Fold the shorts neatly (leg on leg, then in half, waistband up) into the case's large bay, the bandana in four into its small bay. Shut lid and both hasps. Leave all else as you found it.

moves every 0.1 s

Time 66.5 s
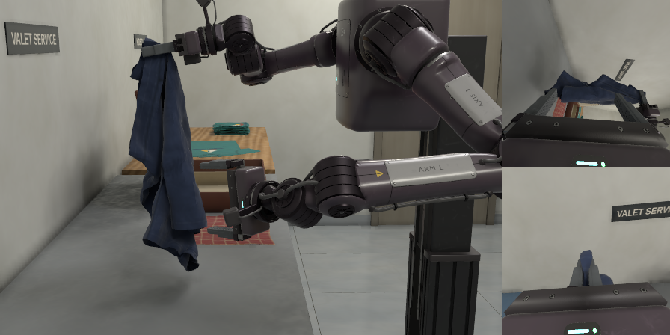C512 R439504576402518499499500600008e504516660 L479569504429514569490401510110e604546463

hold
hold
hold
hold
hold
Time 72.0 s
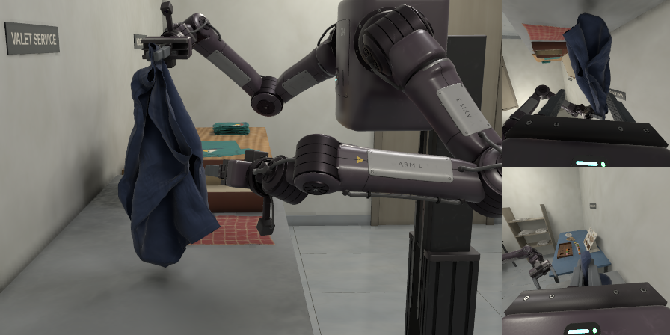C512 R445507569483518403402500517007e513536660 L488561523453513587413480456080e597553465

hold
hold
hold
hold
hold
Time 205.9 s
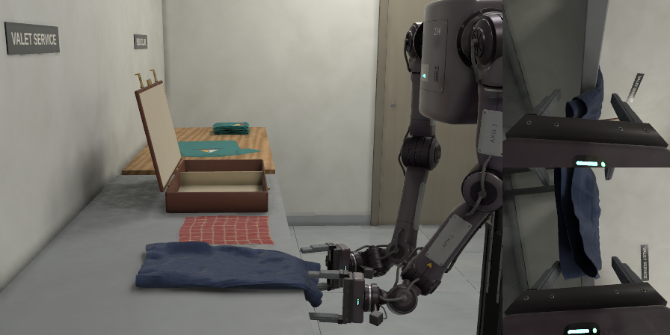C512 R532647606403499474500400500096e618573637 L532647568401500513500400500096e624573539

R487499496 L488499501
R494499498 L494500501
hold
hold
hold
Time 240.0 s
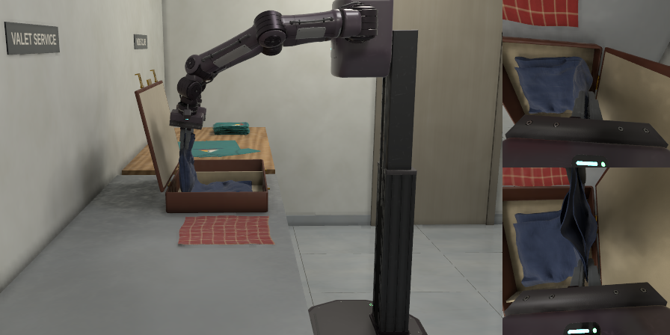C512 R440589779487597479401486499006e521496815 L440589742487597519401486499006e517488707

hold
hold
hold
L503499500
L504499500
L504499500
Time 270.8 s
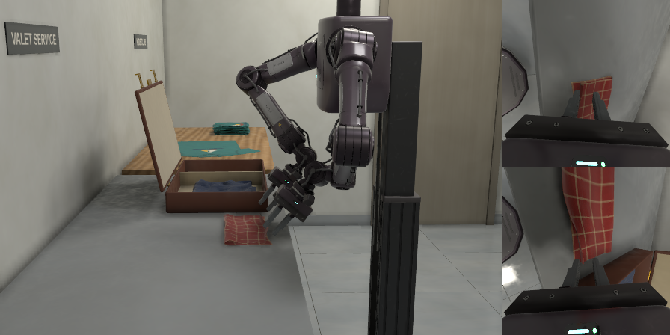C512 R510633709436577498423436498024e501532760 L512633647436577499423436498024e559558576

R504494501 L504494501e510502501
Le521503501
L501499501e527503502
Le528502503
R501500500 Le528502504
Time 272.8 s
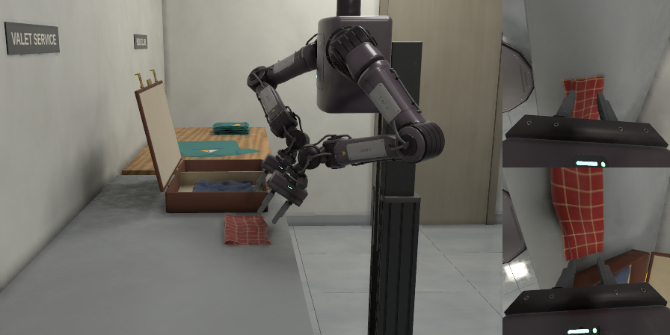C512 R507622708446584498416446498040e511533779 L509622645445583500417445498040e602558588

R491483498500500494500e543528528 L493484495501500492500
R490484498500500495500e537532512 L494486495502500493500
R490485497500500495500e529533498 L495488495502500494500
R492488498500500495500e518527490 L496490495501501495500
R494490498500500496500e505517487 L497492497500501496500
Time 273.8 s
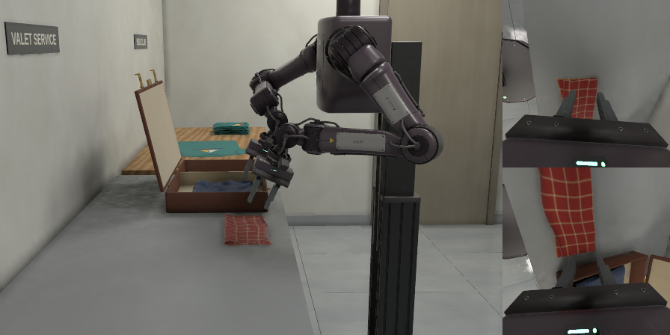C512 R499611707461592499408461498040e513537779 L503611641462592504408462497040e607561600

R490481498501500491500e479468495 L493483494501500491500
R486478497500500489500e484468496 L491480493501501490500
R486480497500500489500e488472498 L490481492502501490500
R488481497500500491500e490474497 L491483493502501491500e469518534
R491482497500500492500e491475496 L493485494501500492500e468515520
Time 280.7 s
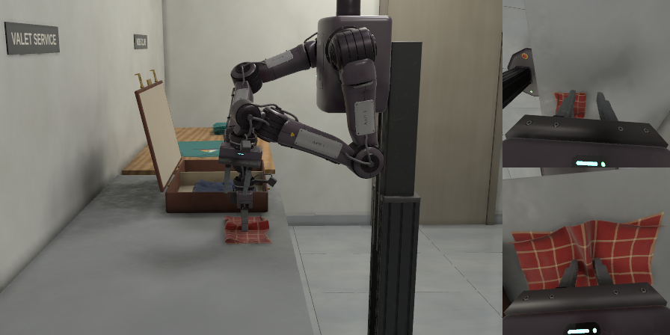C512 R494643678500600500502500400032e497528737 L488598620486599508401486497040e578577635

hold
hold
R501501501500500500493
hold
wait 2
R501501502500500500493
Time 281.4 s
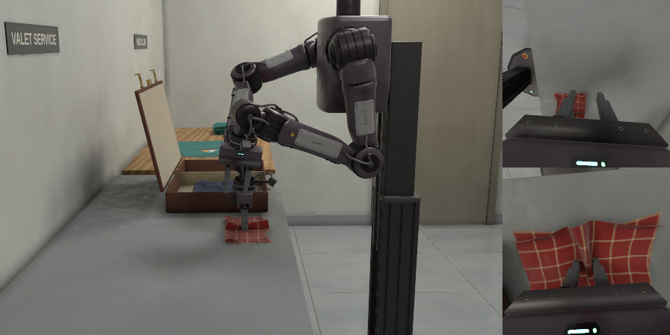C512 R494643678500600500503500400025e497528737 L488598620486599508401486497040e578577635

hold
hold
hold
R501501501500500500491
R501501501500500500491
R501501501500500500494
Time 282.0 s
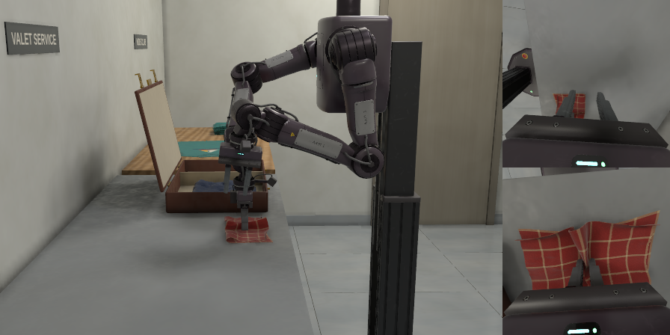C512 R494643678500600500503500400011e497528737 L488598620486599508401486497040e578577635

R501501501500500500494
hold
hold
hold
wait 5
R501501501
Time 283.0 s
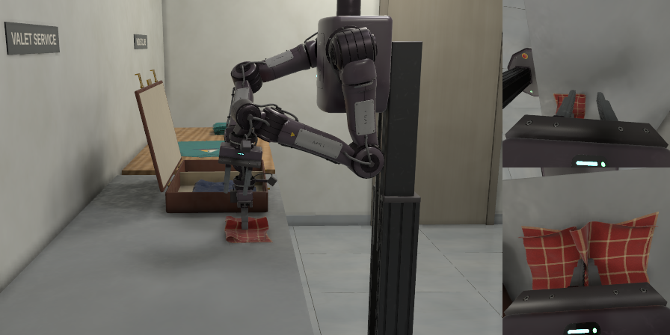C512 R494642678500600500503500400006e497528737 L489598620486599508401486497040e578577635

R501499501
R500496501
R501492501
R501490501
R501489501
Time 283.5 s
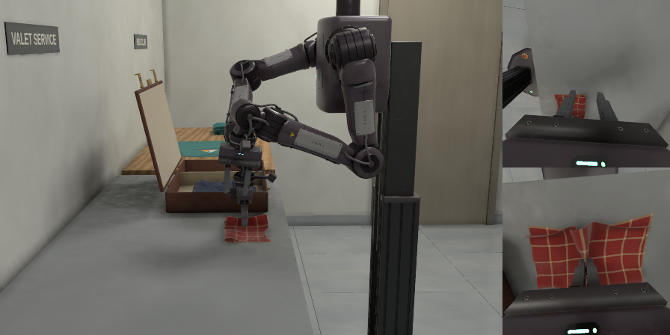C512 R494639679500600500503500400003e496526738 L488598620486599508401486497040e578578635

R501489500
R501489500
R501489501
R501488501e497490500
R501487501e497489500
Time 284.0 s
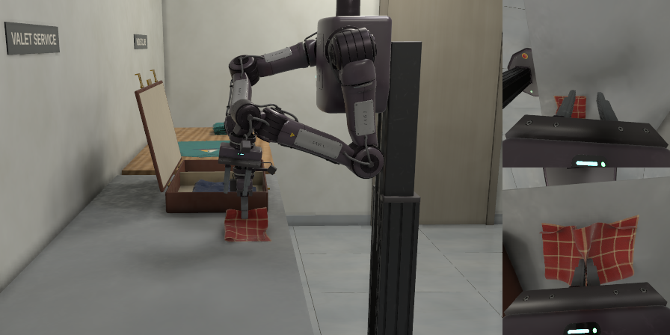C512 R494633679500600500503500400003e495522740 L488598620486599508401486497040e578578635

R501486500e498491503
R501485501
R501484501
R501484501
R501483500
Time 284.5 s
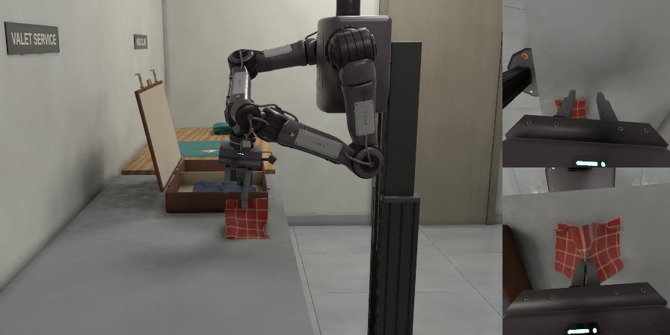C512 R494624679500600500503500400003e494517742 L488598620486599508401486498040e578578635

R501482500
R501482501
R501482501
R501481501
R501481500
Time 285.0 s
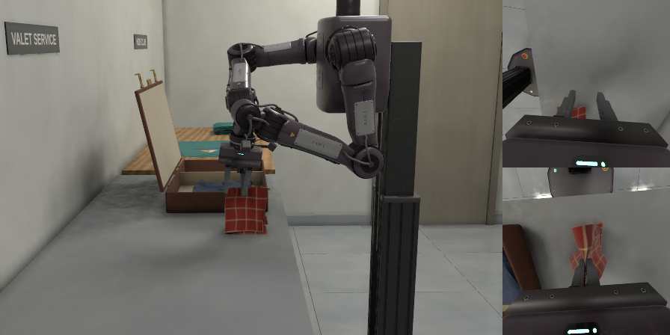C512 R494614679500600500503500400003e493512744 L488598620486599508401486497040e578578635

R501481501
R501482501
R501482501
R501482500
R502482500
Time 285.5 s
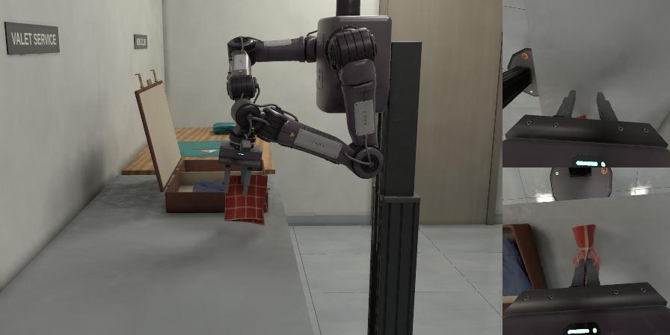C512 R494604679500600500503500400003e493506746 L488598620486599508401486497040e578578635

R501483501
R501483501e500488502
R501484501e500482500
R501485500e501479496
R502486500e501482498
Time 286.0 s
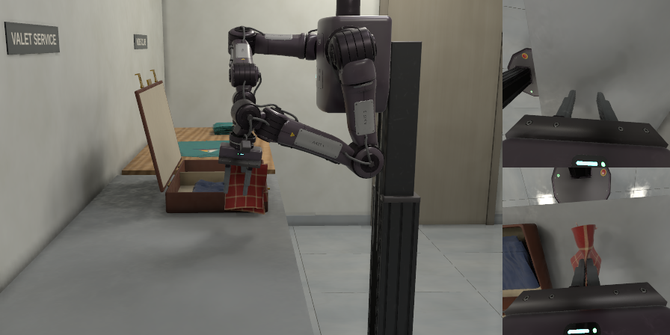C512 R494596679500600500503500400003e493498746 L488598620486599508401486497040e578577635

R501487501e502484498
R500488501e502484498
R501490501e502487498
R501491501
R501493501
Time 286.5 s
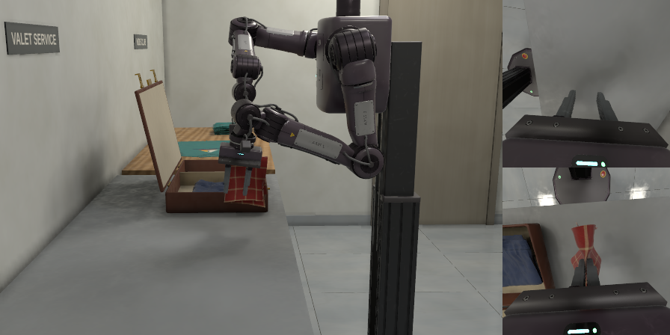C512 R494590679500600500503500400003e494490745 L488598620486599508401486497040e578578635

R501495500
hold
hold
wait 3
B500498500
B498492500
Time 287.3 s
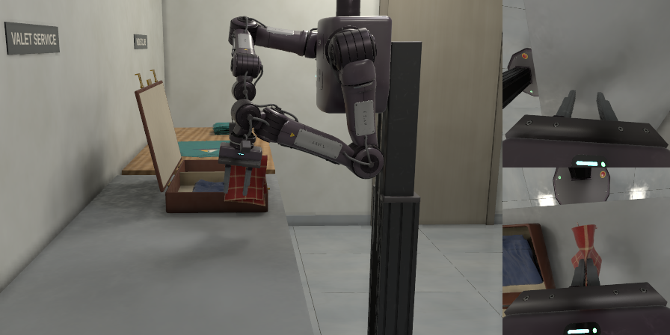C512 R494589679500600500503500400003e494490746 L488598620486599508401486497040e578578635

B496484501
R502499504 B494475501
B493467500
B491459500
B489453501
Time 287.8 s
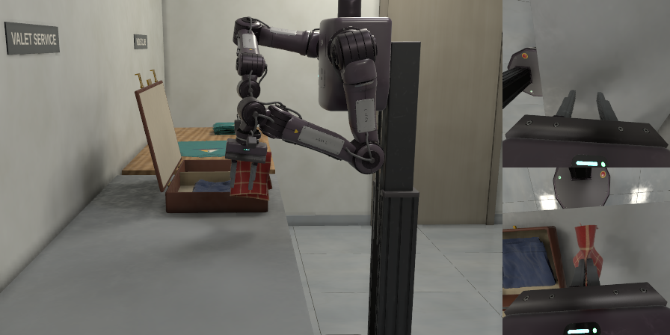C512 R498589696500600500503500400003e498490761 L493598638486599508401486497040e582578650

B488448501
B487444501
B487439501
B486436501
B485435501
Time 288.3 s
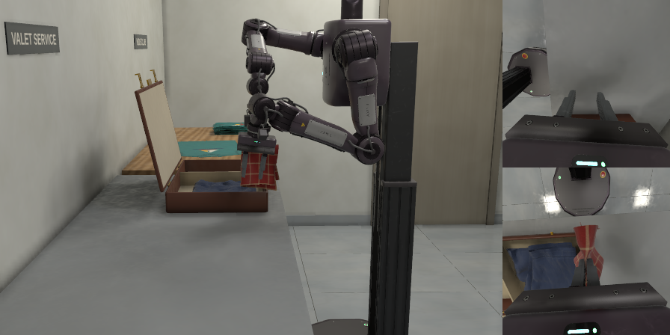C512 R506589729500600500503500400003e505490793 L500598671486599508401486497040e589578683

B485435501
B486436501
B486438501
B486440501
B487444501
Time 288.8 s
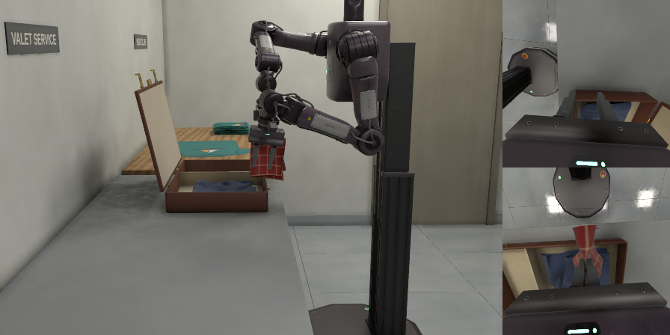C512 R514589764500600500504500400003e513490828 L509598705486599508401486496040e597578718

B489449501
B490455500
B491461500
B493469500
B495477501
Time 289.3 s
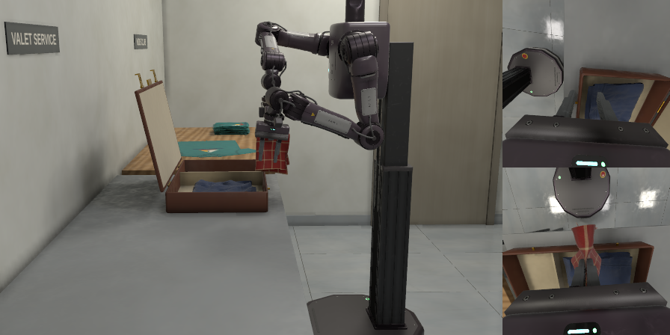C512 R519589786500600500504500400003e518490851 L514598728486599508401486496040e603578742

B497485501
hold
hold
hold
hold
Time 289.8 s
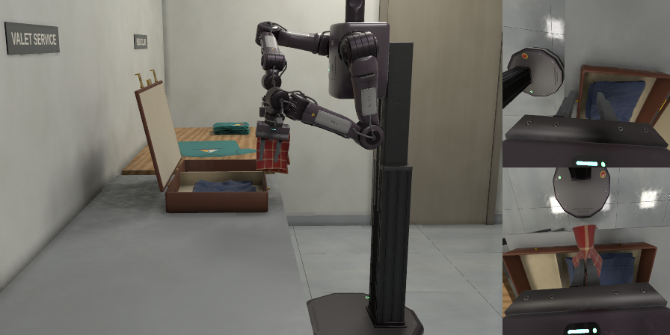C512 R519589787500600500504500400003e518490855 L514598729486599508401486496040e603578746

hold
hold
hold
hold
hold
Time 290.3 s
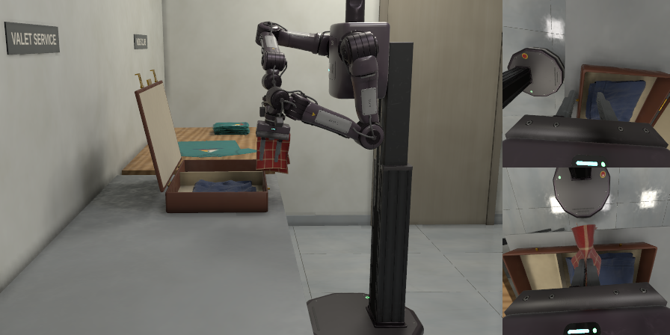C512 R519589788500600500504500400003e518490855 L514598729486599508401486496040e603578746

hold
hold
hold
hold
hold
hold
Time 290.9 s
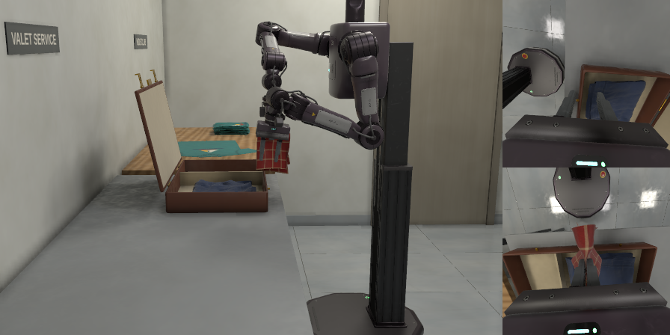C512 R519589788500600500504500400003e518490855 L514598729486599508401486496040e603578746

R498499503499502501500
R495500505499504501500
R492500507498506501500
R491500508498507502500
R489500510498507503500
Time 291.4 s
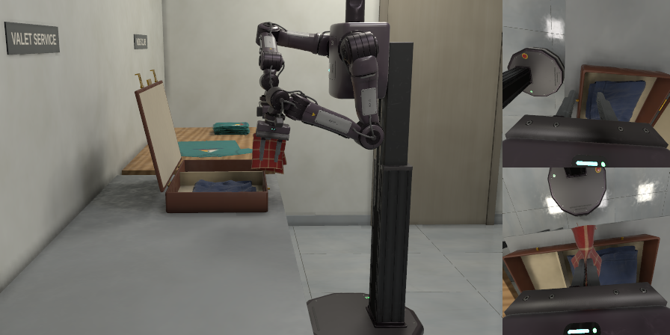C512 R515589790498600498495498400003e519490859 L514598729486599508401486496040e603578746

R488500510498508503500
R487500510497509503500
R486500511497510503500
R485500513497510503500
R483500513496511503500
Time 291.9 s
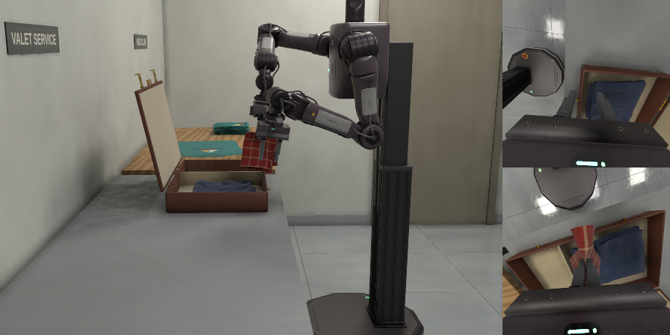C512 R507590796492599494478492403003e520492868 L514598729486599508401486496040e603578746

R482500514496512503500
R482500514497512504500
R481500514497512504500
R481500515496513504500
R480500516496513504500
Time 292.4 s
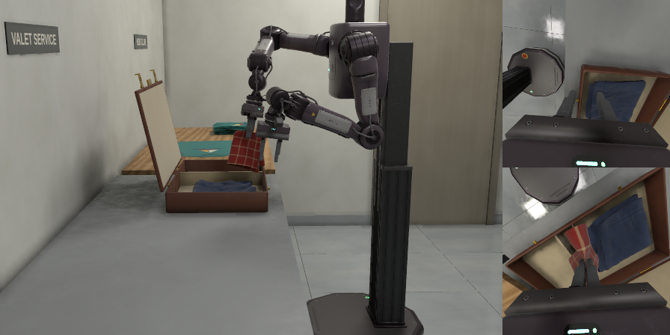C512 R496590804483598490457483411003e523494878 L514598729486599508401486496040e603578746

R480500516496513504500e506500514
R479500516496514504500e506500513
R478499516496514505500
R479500516496514504500
R479500516495514504500
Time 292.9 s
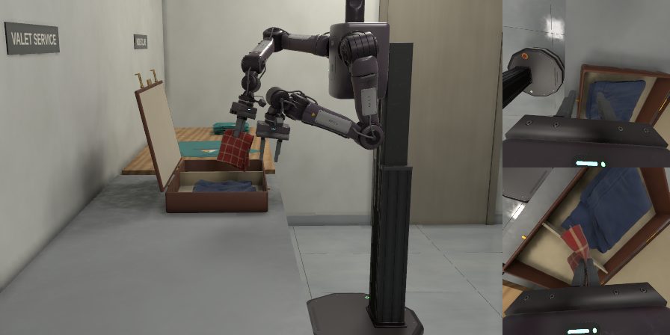C512 R484591813473595488437473427003e526495886 L514598730486599508401486496040e603578746

R479500517496514504500
R479499517496513504500
R479499516496513505500
R480500516496514505500
R480500515496514504500
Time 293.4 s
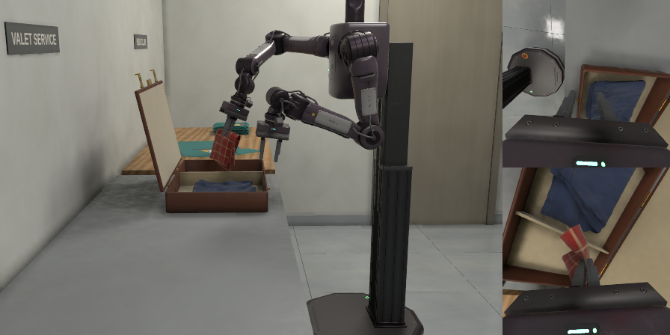C512 R472591823462592489423462449003e530498892 L514598730486599508401486496040e603578746

R480499515496513504500
R481499515496512504500
R482499515496512504500
R483500514497512503500e499502499
R483500513497511503500e498501498
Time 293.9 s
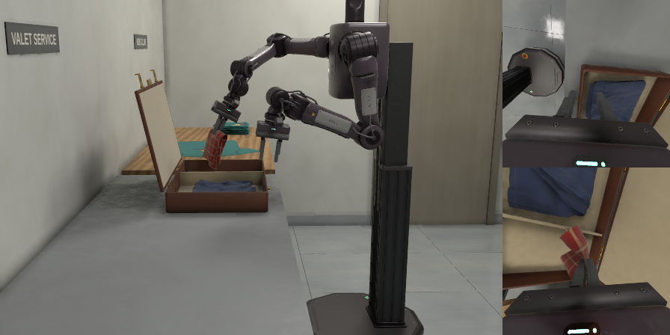C512 R462591830454589492417454469003e531501894 L514598730486599508401486496040e603578746

R484499512497510504500
R486499512497510503500
R487499511497509503500
R488499511498508503500
R490500510498508502500
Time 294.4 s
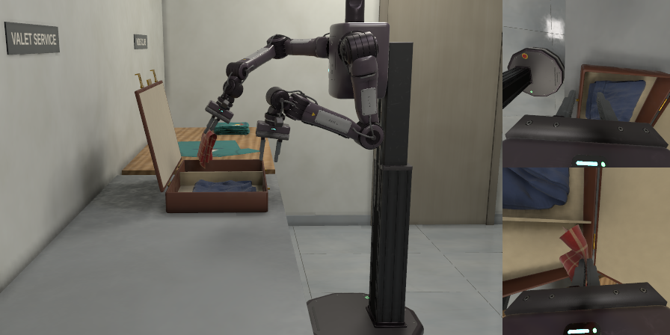C512 R452591838448585497415448489003e531502894 L514598730486599508401486496040e603578746

R490499508498507502500
R492499506498506502500
R494499505499505502500
R497499503
hold
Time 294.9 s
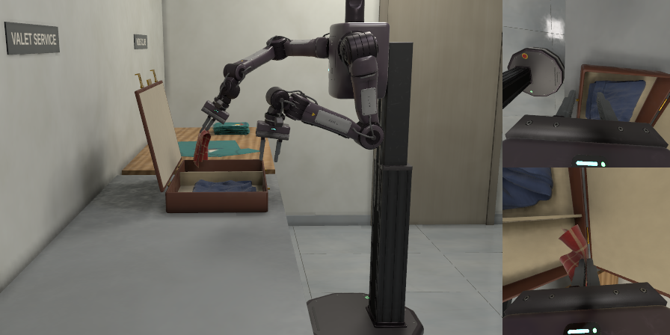C512 R448592842445584500416445499003e531504894 L514598730486599508401486496040e604578746

hold
hold
hold
hold
R501498499
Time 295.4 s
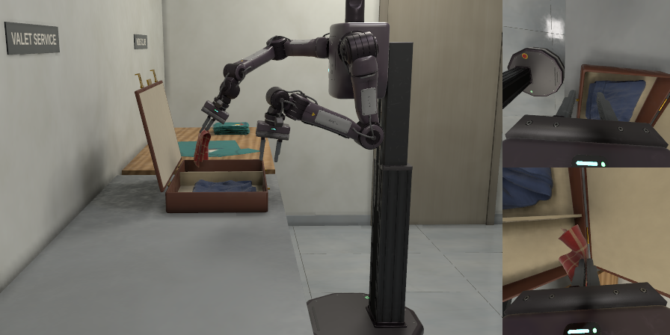C512 R448592841445584500416445499003e531504894 L514598730486599508401486496040e604578746

hold
hold
R502499499
hold
R501500500
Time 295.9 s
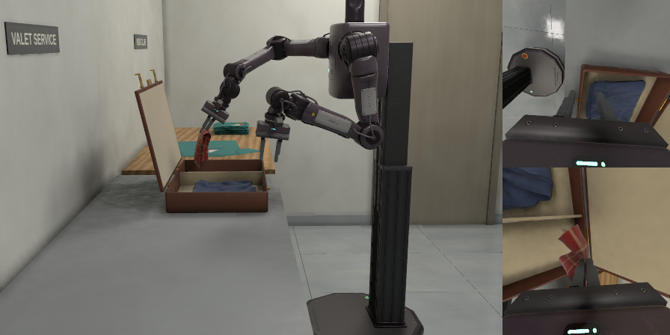C512 R448591841445584500416445499003e531504894 L514598730486599508401486496040e604578746

R499503500
R498507499
R497511499499500501500
R495513499499500502500
R495515500
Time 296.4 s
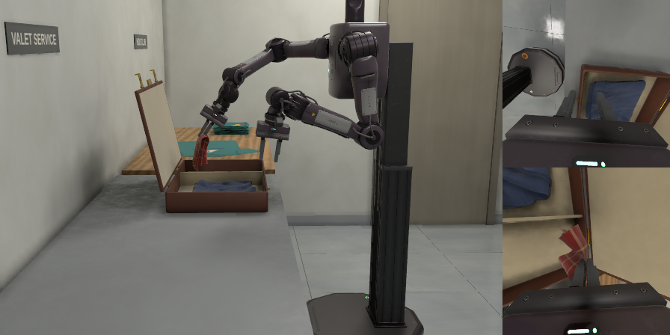C512 R446596841444583499417444500003e530506893 L514598730486599508401486496040e603578746

R495515500500500501500
R495516500500500502500e495507491
R496516500
R497514500
R499512500
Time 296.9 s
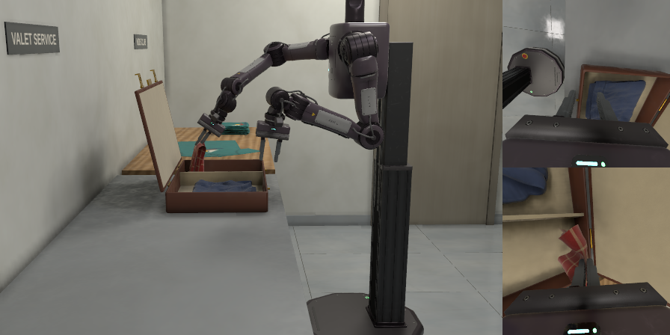C512 R443606841443582500418443499003e528510890 L514598730486599508401486496040e604578746

R502510499
R506508500
R510507499
R513507500
R514507500
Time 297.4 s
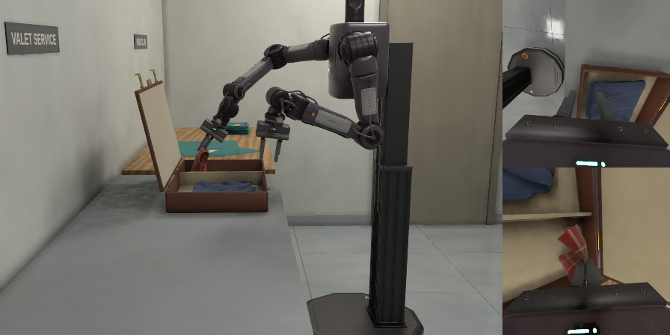C512 R446611841443582500418443500003e529513890 L514598730486599508401486496040e604578746

R515507499
R515507500
R515507500
R516507500
R516507500e502502502
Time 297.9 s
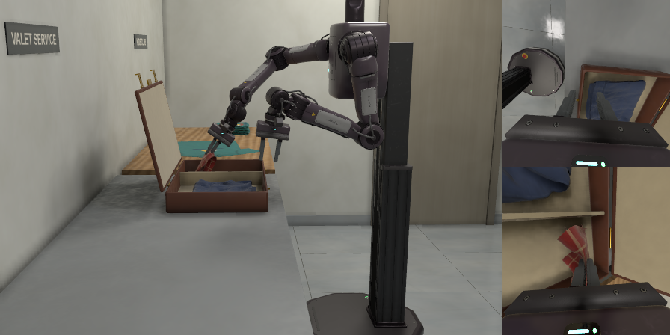C512 R453615841443582500418443499003e531515893 L514598730486599508401486496040e603578746

R516507500e502502502
R516508499e502503502
R517510500e502503502
R517510500
R516510500
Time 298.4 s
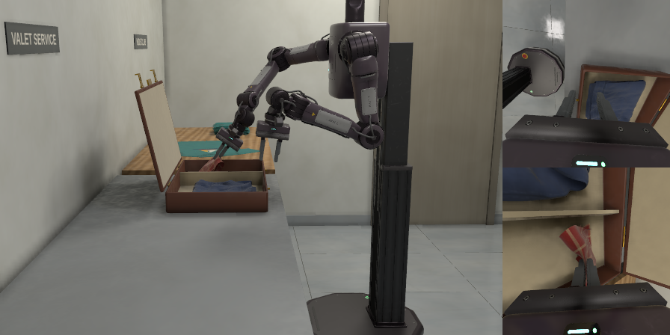C512 R463620841443582500418443499003e533516895 L514598730486599508401486496040e603578746

R516511500500500499500
R515511500
R514511499500500499500
R513511499
R513510499500500499500
